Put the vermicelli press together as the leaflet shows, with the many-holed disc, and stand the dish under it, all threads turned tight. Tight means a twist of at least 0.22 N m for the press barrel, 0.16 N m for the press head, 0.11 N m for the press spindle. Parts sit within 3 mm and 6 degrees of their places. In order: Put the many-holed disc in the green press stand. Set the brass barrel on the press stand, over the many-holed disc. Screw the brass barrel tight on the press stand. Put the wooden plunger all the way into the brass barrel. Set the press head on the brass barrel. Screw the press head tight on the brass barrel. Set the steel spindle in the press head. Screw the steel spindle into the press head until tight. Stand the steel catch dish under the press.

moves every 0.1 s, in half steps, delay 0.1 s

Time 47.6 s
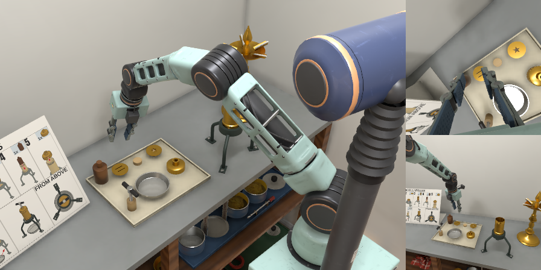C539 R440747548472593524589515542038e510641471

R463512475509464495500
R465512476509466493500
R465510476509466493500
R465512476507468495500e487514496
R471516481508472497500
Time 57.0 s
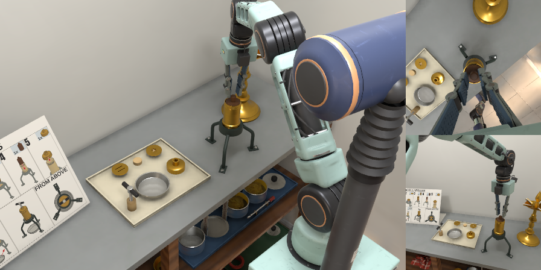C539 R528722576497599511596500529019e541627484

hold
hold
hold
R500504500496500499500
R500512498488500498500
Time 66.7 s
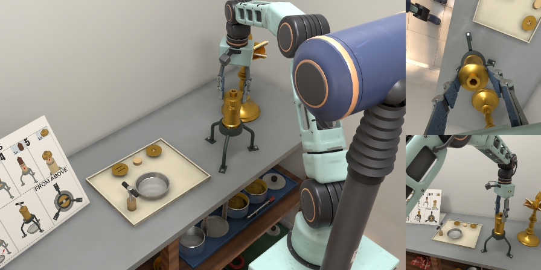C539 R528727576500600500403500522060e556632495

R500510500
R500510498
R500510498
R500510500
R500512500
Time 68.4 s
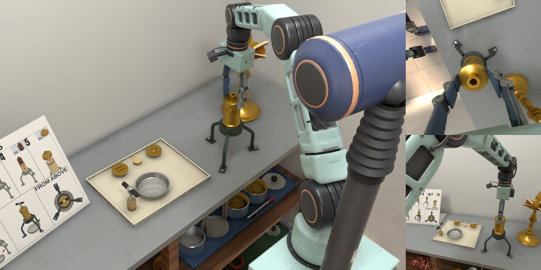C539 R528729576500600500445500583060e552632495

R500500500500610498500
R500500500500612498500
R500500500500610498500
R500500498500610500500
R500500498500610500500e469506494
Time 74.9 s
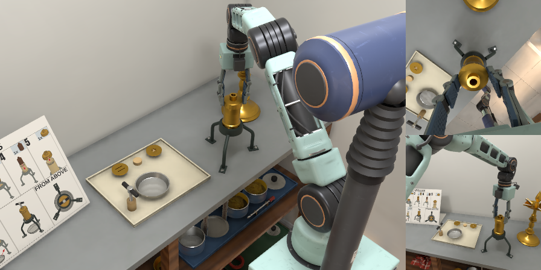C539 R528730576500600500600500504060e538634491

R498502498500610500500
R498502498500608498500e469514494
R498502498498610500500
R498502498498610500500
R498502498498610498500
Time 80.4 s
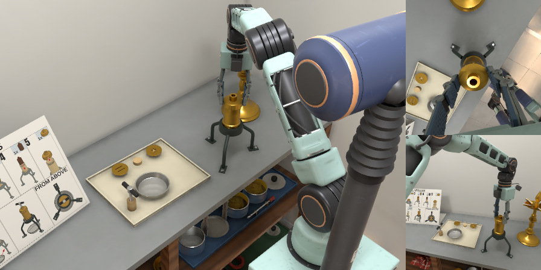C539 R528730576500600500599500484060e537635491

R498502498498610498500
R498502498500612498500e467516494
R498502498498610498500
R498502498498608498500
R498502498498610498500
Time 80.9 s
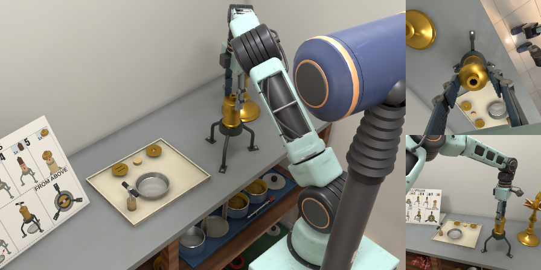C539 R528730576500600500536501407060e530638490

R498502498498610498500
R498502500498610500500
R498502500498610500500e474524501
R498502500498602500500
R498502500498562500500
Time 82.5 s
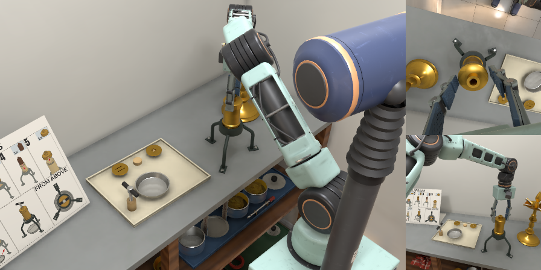C539 R528730576500600500480500402070e527641490

R500500500500390502500
R502498500500390502500
R500498500500390502500
R498500500502392500500
R500500500502388500500
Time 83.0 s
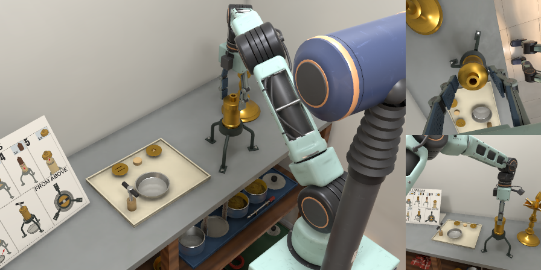C539 R528730575500600500575500434070e533637491

R502500498500388500500
R500500502500390502500e521494505
R500500502500388502500
R500500500500390500500
R500498500500392500500
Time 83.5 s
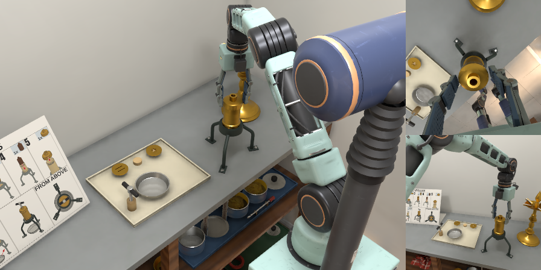C539 R528730576500600500594500533070e540634492

R500500500500392500500
R500500500500390500500
R500500498500388500500
R500500500500390502500
R500500500500390502500
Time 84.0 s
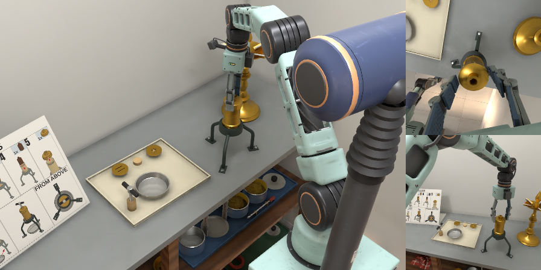C539 R528730575500600500519500598070e547633494

R502500500500398500479
R500500500500440500500
R500500500500494500500
R500500500500548500500
R500500500500590500500
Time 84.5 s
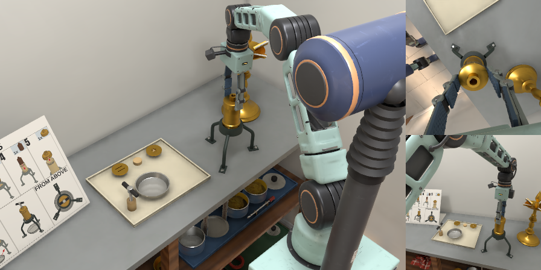C539 R528730576500600500455500589060e551632495

R500500500500608500500e469502492
R500500500500612500500
R500500498500612498500
R500500498498610498500
R500500498498612498500
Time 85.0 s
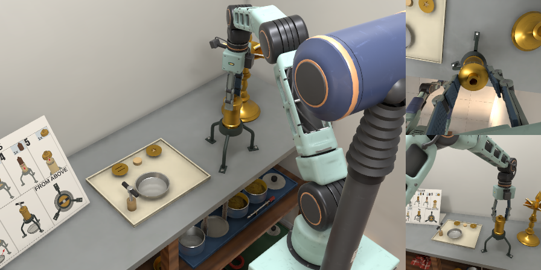C539 R528730576500600500547500588060e545633493

R500500498500610500500
R500502498500610500500
R500502498498610500500
R500502498498610500500
R500502498498610500500
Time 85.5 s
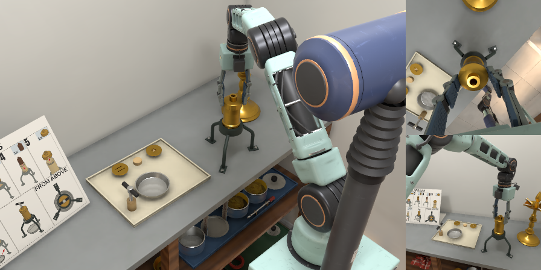C539 R528730576500600500600500502060e538634491

R498502498498612500500e469516496
R498502498498608498500
R498502498500610498500
R498502498500606498500
R498502498498588498500
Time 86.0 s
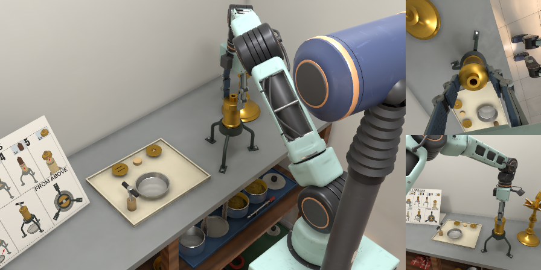C539 R528730576500600500552500415060e531638490

R498502500498568500500
R500502500498560500500
R500502500498558500500
R500502500500558498500
R500502500498560498500
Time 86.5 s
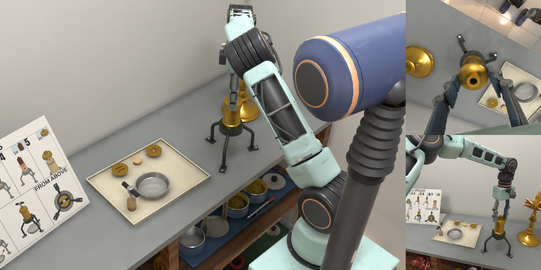C539 R528730576500600500488500401060e527640490

R500502498498560500500
R500500498498556500500
R500500498500536500500
R500500500500514500500
R500500498
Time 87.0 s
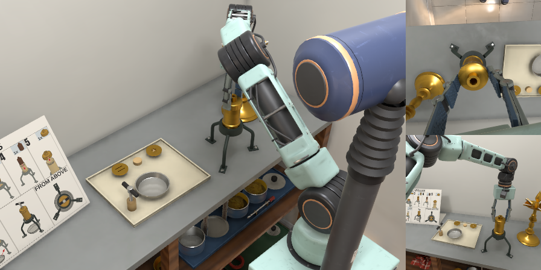C539 R528730576500600500445500416060e524642489

hold
R500500498500504500513
hold
hold
hold
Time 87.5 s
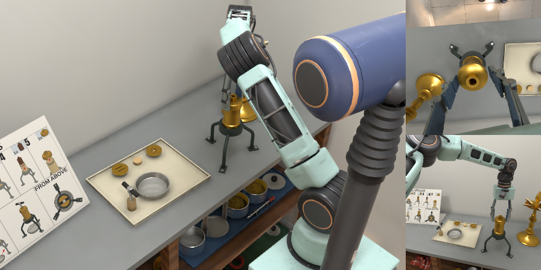C539 R528730575500600500443500418072e524642489

R502496502
R502470500e500498498
R500444500
R494442497500494502500
R487452494502488502497
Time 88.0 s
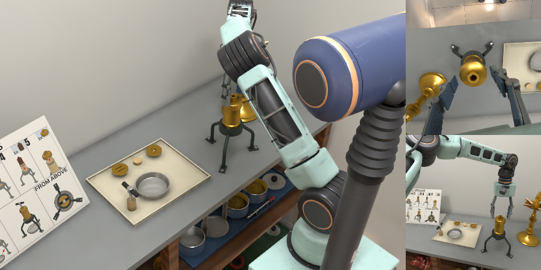C539 R528724575500600500443500418073e524641488

R478474489506480503500
R468490484511472505497
R461496481513468504500
R459496481515466504500
R459496481515464504500
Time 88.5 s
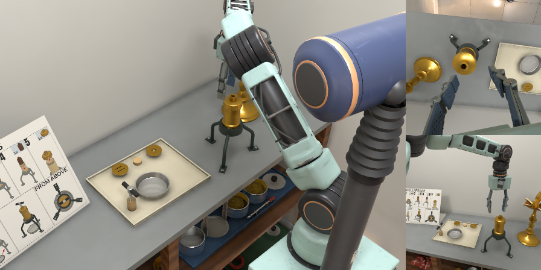C539 R521717572496600507461505408068e525634480

R461496481514466502496
R461496481514468500500
R459496481514466500500
R461498481514466500500
R461498481514466500495
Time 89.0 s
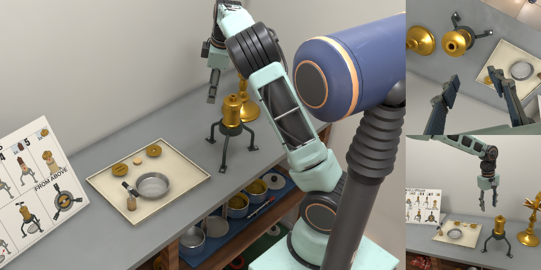C539 R510716567490598519493518402064e526626469

R461500479514466498500
R463506476514466498500
R463510476512466497500
R463512475511464495495
R464518472509466495500
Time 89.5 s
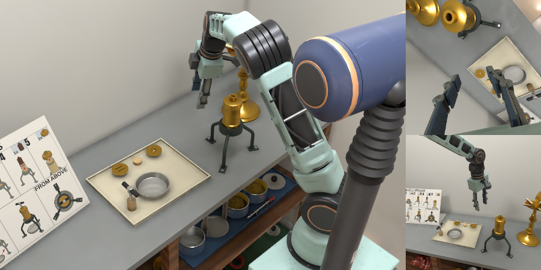C539 R500717561484595527525530408059e529621461

R464520472507466493500
R464524470505464493500
R464528470505464493495
R466528470505464493500
R466526470505466493497
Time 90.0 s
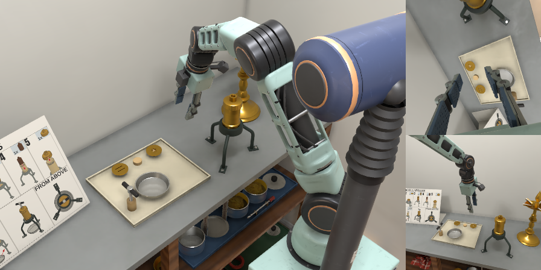C539 R490723553481594528556534424050e530620459

R466528468505464491500
R466528468505464493500
R466528470505464493500
R468528470505466493495
R466528470507466493500
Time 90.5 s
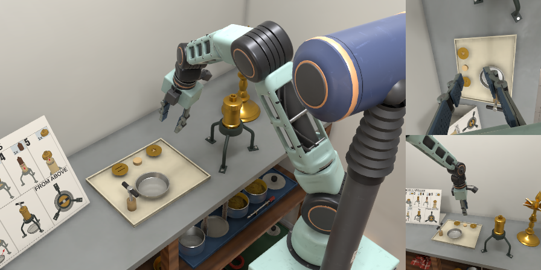C539 R480731545479594526580532449047e529620458

R466528468507464493500
R466526468505464491500
R468524470503466492497
R468522468503464490500
R471520465503464490500e479510497
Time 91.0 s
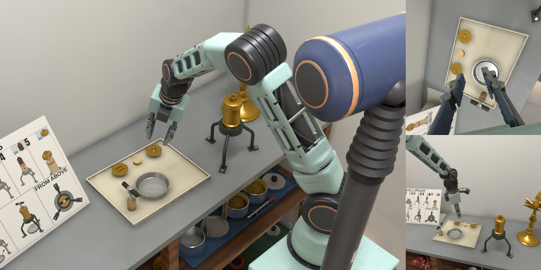C539 R471738536478595524594527480039e526622458

R473518465500466488500
R473518465498466486500
R475516465496466486500
R475514465496466486500
R477514465496466486500
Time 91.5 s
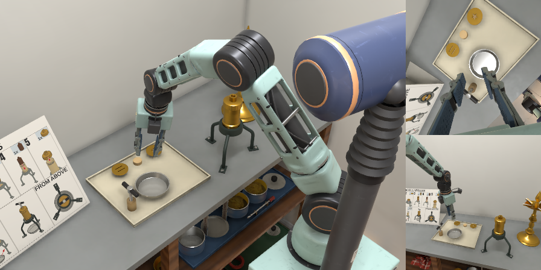C539 R463743527483597517598515513039e520625458

R477514465496466484500
R477512465494466487500
R477512465493466489500
R478514467493466489500
R477514465493466489500
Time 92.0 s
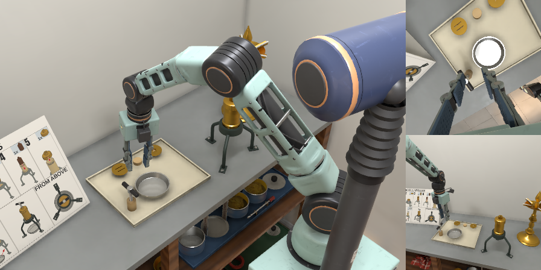C539 R457747517492599508590504543039e515630459

R478514467493468489500
R482518472493472491500
R488528483495482495500
R495534493498492498500
R498524496
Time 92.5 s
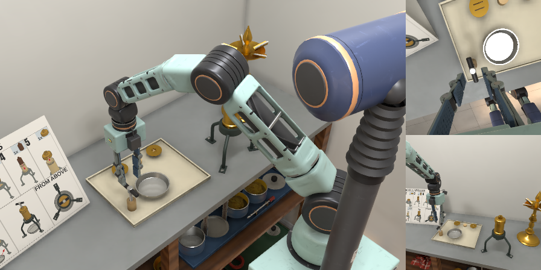C539 R452752509500600501576499566039e509636461

hold
hold
hold
R502520500500498500496
R502538500
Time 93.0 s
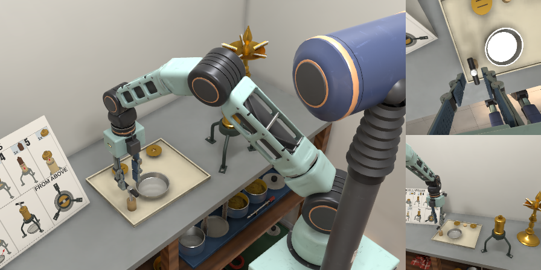C539 R451755509500600500575500566039e508637462

R502542502498498500500
R500528502
R502516500
hold
hold
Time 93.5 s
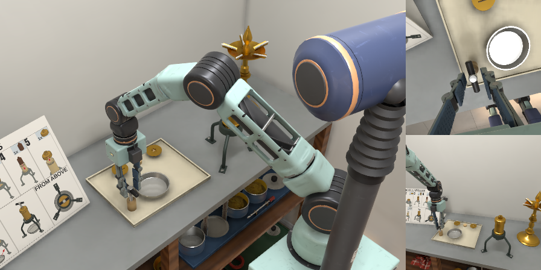C539 R452763509500600499574500567035e506641464

R498500500500500500473
hold
R500500500
hold
hold
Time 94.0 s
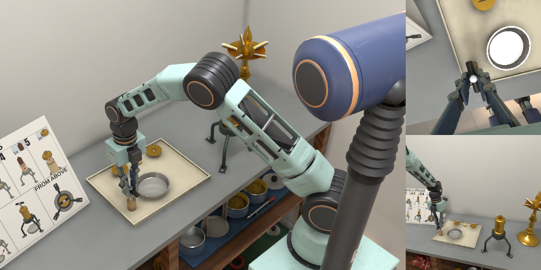C539 R452764509500600499574500567017e506641464

hold
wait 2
R500470500
R500440500
R502424504
R507422511
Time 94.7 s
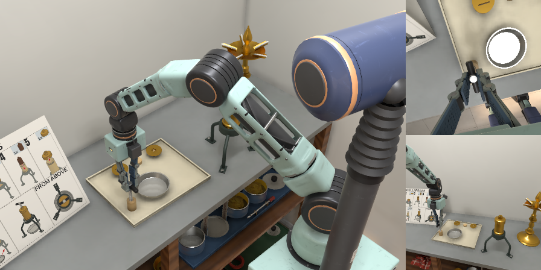C539 R452757509500600500574500567017e508638463

R522434533500500500500
R537448556
R547456571
R552456576
R556456576
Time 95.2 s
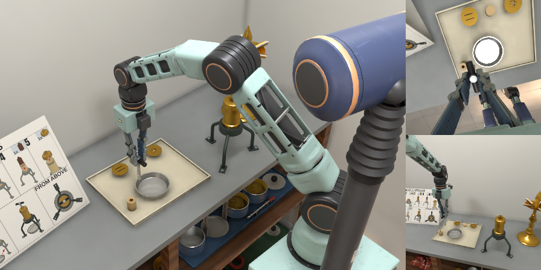C539 R459740520500600500574500567017e516631465

R558456573
R561456571
R565456568e525492519
R567458564
R569456564
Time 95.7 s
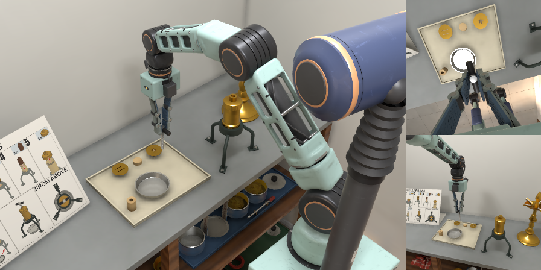C539 R476728540500600499574501568017e524629472

R571456564
R573456563
R574458559
R574458555
R577456553
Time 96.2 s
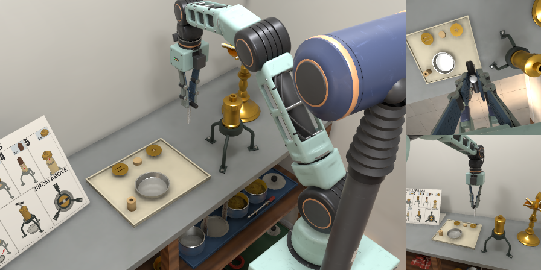C539 R496716557500600499574500568017e533628479

R581456550
R583456548
R582458544
R577462539
R567470534
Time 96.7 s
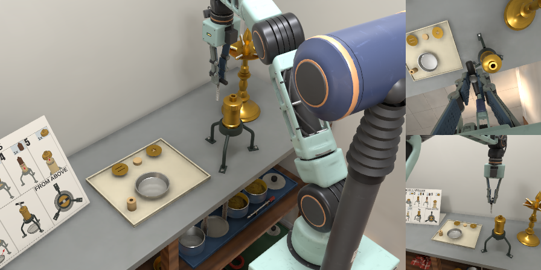C539 R518704570500600500574500568017e542628486

R543492523
R522512513
R507516505
R502506502
hold
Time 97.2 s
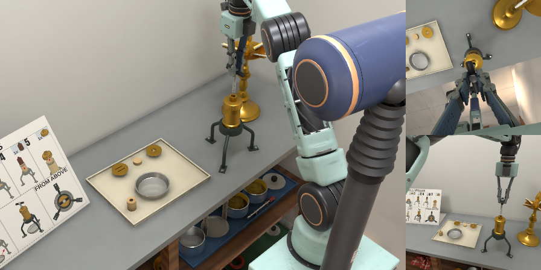C539 R528703576500600499574500568017e545629490

hold
R500500498
R500502498
R500506498
R498510498
R498510498
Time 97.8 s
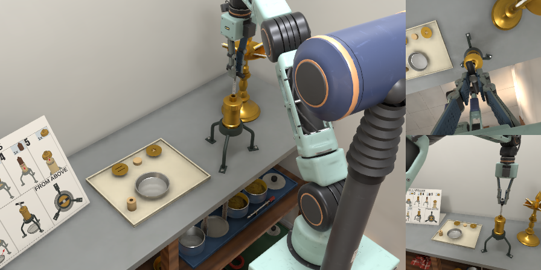C539 R528704575500600500574500568017e545629489

R500510498
R502512500
R500510502
R500510500
R500512500
